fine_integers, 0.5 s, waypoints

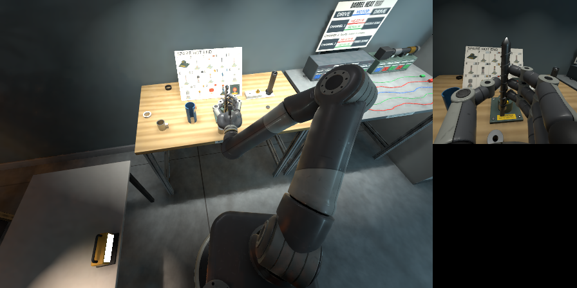R 680 159 1025, 99 13 0, 13 -99 0, 13, tips 0 -20 176, 30 16 178, 0 16 177, -30 16 178. Base. Head 4 55. Camera 13 162 1606, 58 4 -82, 7 -100 0
67990,15909,102536,-21546,-1434,-21530,1252,0,-2020,17587,3034,1579,17762,0,1563,17744,-3034,1553,17769,0,0,0,728,9553

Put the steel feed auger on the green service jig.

67937,15907,102641,-21534,-1440,-21532,0,0,-113,16787,3034,587,17408,0,375,17254,-3034,446,17338,10365,-15,-22,729,9553
